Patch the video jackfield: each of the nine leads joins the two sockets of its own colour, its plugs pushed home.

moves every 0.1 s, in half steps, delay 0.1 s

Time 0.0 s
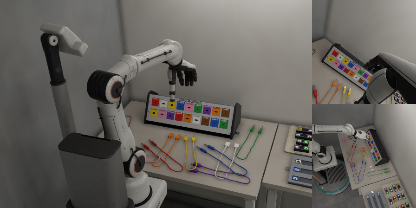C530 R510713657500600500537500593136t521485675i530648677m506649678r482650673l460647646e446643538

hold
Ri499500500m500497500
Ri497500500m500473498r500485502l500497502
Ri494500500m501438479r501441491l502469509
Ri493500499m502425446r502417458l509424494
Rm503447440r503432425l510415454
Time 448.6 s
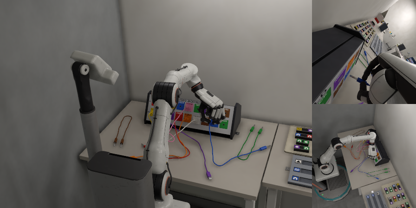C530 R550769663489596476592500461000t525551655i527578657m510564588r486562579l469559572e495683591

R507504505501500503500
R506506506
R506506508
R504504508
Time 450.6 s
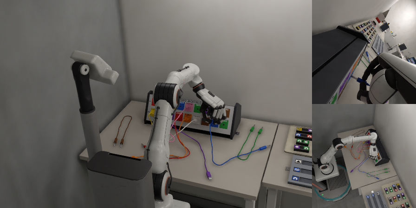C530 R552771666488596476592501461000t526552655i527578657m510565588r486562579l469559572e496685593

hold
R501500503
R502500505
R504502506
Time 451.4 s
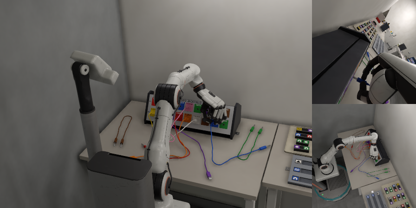C530 R553772668488596476592501461000t526552655i532579659m510565588r486562579l469559572e497687595

Rt504525486i500474481
Rt505521488i503479486
Rt505517491i503483490m500500498r499501498l500501498
Rt505513493i502487492l500501499
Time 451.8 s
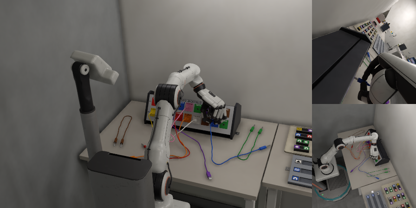C530 R553773669488596476592501461000t524552655i526578657m510565588r486562579l468560571e497688596

Rt505515493i503486492m499500500r500500499
R499498496r500500501l501499501
Rt505518491i504484490
R501498496t504514493i502487493
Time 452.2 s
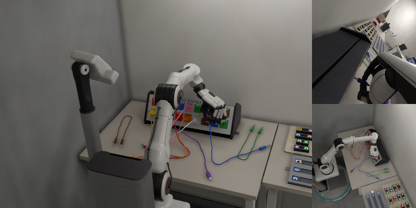C530 R553773669488596476592501461000t525551655i526578657m509565588r486562579l468560571e497688596

Rt504516491i503485491
Rt505519490i504483490m501500501
Rt505522488i504480487r500499500
Rt505524486i505478485
Rt502513494i502488494
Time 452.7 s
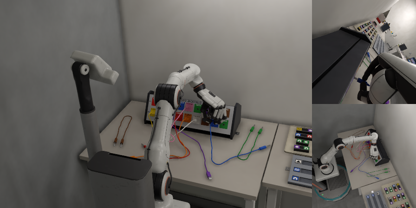C530 R553772669488596476592502461000t525551655i526578657m510565589r486561579l468559572e497687596

R499500497t499500500i499500500m499500499r500501500
Rt500499500i500501500
R499498497t501498500i500502500
Rt501498500i500502500
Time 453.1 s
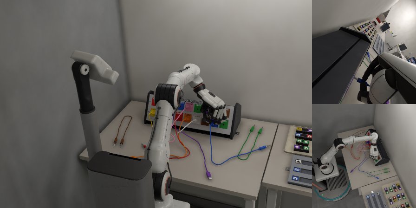C530 R553772668488596476592501461001t524550655i526579657m509565588r486562579l468559572e497687596

Rt500497500i499503500
Rt500492499i499510499m500498507r500497504l501498505
Rt500495499i499508499m500497510r500498504l501498504
Rt500498500m500498512r500497508l501497508
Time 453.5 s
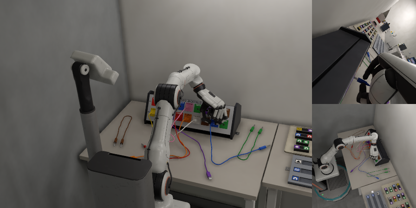C530 R553773668488596476592501461009t525544655i525586657m509563592r486560582l469558574e497688596

Rm500500509r500499505l501499505
Rm500500507
Rm500500503r500500503l501500502
Rm500500502l500500502
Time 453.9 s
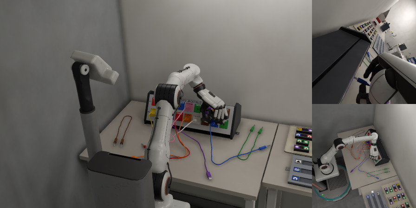C530 R553773668488596476592501461010t525544655i525589657m509561604r486558588l469556580e497688596

Rm500501502r500500503l500500502
Rr500500503l500500503
R499498496
R496494488505500498500r500499502
